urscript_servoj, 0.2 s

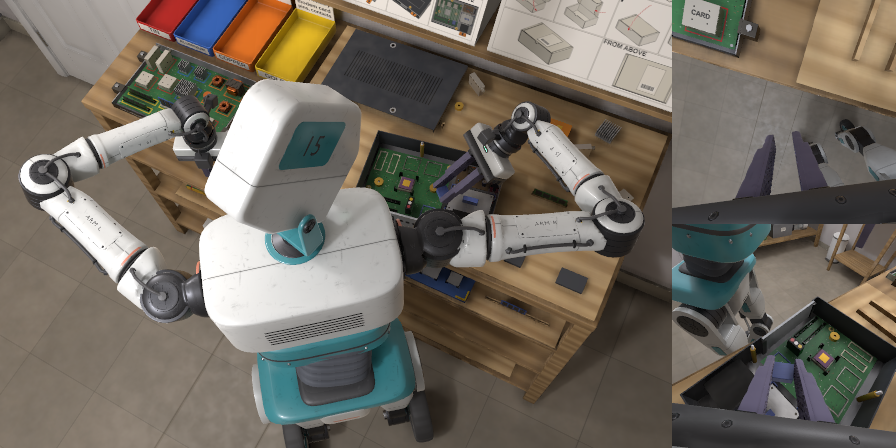R joints 102 102 -114 113 -52 79 -94, 276 -322 94, -9 70 -71, 99 13 0, 29. L joints 111 40 -114 111 -78 76 51, 421 170 107, 0 0 -100, -25 -97 0, 26. Torso joints 379. Base. Camera -433 -78 1448, 45 1 -89, -18 -98 -10
servoj([1.7792, 1.7737, -1.9961, 1.9777, -0.9023, 1.3727, -1.6402]) # right
rq_move(198) # right
servoj([1.9437, 0.7021, -1.9846, 1.9338, -1.3545, 1.3230, 0.8897]) # left
rq_move(204) # left
set_torso([0.379])
set_base([0.000, 0.000, 0.0000])

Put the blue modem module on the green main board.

servoj([1.7655, 1.6661, -2.0015, 1.9265, -0.8869, 1.4374, -1.7357]) # right
rq_move(255) # right
servoj([1.9433, 0.7022, -1.9846, 1.9330, -1.3541, 1.3229, 0.8887]) # left
set_base([0.000, 0.000, 0.0001])
